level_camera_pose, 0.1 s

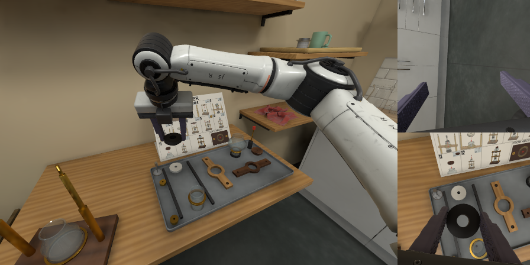R -82 248 411, -2 89 46, 100 0 4, 55. L 186 779 -434, 85 50 17, -41 82 -40, 128. Base. Head -24 30. Camera 1381, 0 50 87, 100 0 0
R480562353498589546600500504055 L546695142585550517459582460128 B500500500 E500500

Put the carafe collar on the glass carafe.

R479562353498589546600500504046 B500500525 E501500
